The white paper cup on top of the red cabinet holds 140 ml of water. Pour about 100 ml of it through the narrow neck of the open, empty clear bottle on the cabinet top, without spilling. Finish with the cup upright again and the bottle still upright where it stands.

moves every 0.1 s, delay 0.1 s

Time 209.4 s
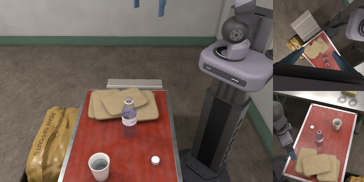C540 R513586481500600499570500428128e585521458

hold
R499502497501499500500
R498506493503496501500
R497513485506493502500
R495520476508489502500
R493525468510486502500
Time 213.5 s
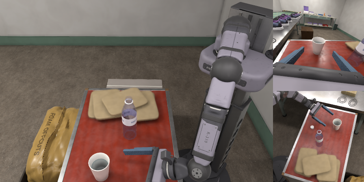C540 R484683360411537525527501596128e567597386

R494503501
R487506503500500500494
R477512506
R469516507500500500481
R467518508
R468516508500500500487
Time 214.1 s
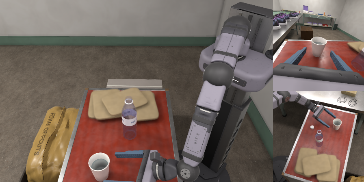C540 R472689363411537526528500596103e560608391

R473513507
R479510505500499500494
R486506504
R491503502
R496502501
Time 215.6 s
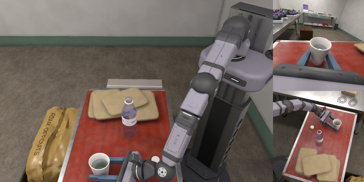C540 R460695366411537525527500596059e557620396

R500489500
R500479501
R501470502500501500500
R502459504500503500500
R504453508500504500500
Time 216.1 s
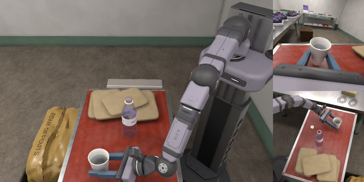C540 R460684367411537526528500596059e554602393

R506450512500505500500
R508450516500506500500
R510455520496508501500
R512462523492509503500
R511472522488507506500
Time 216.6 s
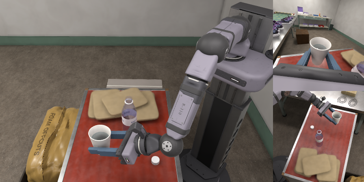C540 R464659375414538534538505592058e556575395

R510481520486506507500
R509487518485505507500
R509490517485504508500
R509494516486503507500
R508496516488502506500
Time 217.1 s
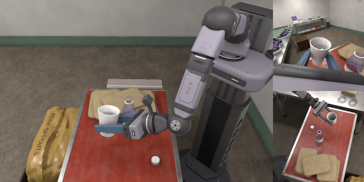C540 R470650386412535531543535583058e558562399

R508497515491502505500
R508498515493502504500
R506499511495501503500
R505500508
R502500504
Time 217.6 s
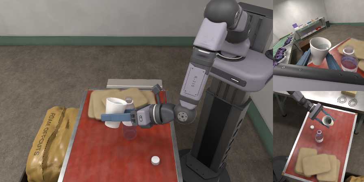C540 R474649393410533528542550576059e559558401

hold
R500500500
hold
hold
R500499500499500501500
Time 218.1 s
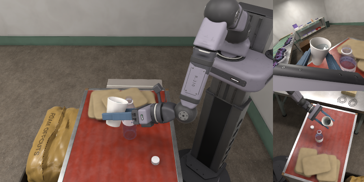C540 R474649394410533529542549576059e559558401

hold
R500500500500500500500
hold
hold
hold
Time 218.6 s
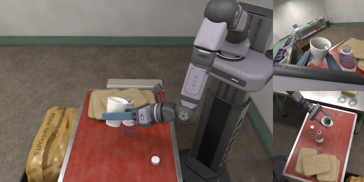C540 R474649394410532528542550576059e558558401

hold
hold
hold
hold
R503499504499500500500
